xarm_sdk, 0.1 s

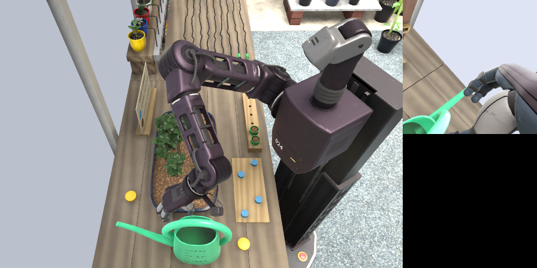R 475 -1 297, -2 2 -100, 94 -34 -3, 49, tips 13 9 105, 20 70 106, 5 70 105, -9 34 55, -18 33 50. Base. Camera 571 295 1060, -29 -52 -80, -87 50 -1
arm.set_servo_cartesian([475.2, -0.5, 297.3, -178.5, -0.6, 69.9])
arm.set_gripper_position(512)
arm.move_thumb(12.9, 8.7, 104.7)
arm.move_index(20.4, 69.9, 105.7)
arm.move_middle(5.1, 69.9, 105.5)
arm.move_ring(-8.6, 33.7, 55.2)
arm.move_little(-18.1, 33.0, 50.2)
base.move(0.0, 0.0, 0.0)

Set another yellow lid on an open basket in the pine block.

arm.set_servo_cartesian([483.9, -24.1, 294.2, -178.7, -0.6, 66.0])
arm.set_gripper_position(514)
arm.move_thumb(13.0, 8.4, 104.7)
arm.move_index(20.4, 70.1, 105.7)
arm.move_middle(5.1, 69.6, 105.5)
arm.move_little(-17.9, 33.1, 50.3)
base.move(-0.2, 0.0, 0.0)
